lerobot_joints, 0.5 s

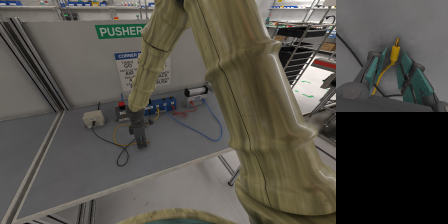R joints 140 -6 24 117 -26 -26 135, 611 7 840, 0 0 -100, -100 -1 0, 32. Torso joints 568. Base. Camera 133 -22 1428, 75 -20 -63, -25 -97 0
{"j1.pos": 139.7, "j2.pos": -5.9, "j3.pos": 23.9, "j4.pos": 116.6, "j5.pos": -25.7, "j6.pos": -26.1, "j7.pos": 134.6, "grip.pos": 29, "t1.pos": 567.5, "forward.pos": 0.0, "left.pos": 0.0, "turn_left.pos": 0.0}

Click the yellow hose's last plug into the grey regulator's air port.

{"j1.pos": 139.6, "j2.pos": -6.0, "j3.pos": 23.8, "j4.pos": 116.4, "j5.pos": -25.6, "j6.pos": -26.1, "j7.pos": 134.6, "grip.pos": 0, "t1.pos": 567.5, "forward.pos": 0.1, "left.pos": 0.0, "turn_left.pos": 0.0}
